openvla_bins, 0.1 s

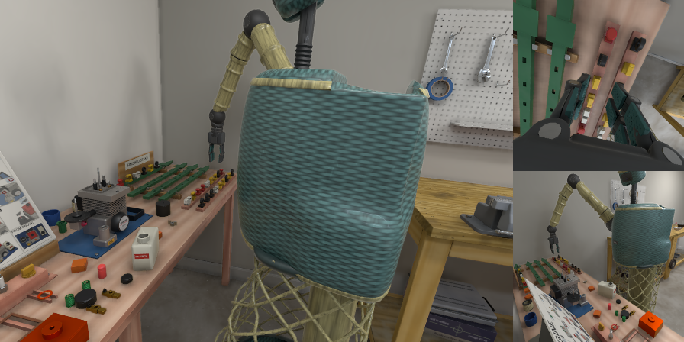R -222 -69 1504, -7 95 29, 98 12 -17, 40. Base. Camera 529, 7 -95 -29

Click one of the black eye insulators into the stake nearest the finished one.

129 138 142 128 128 128 92 128 128 128
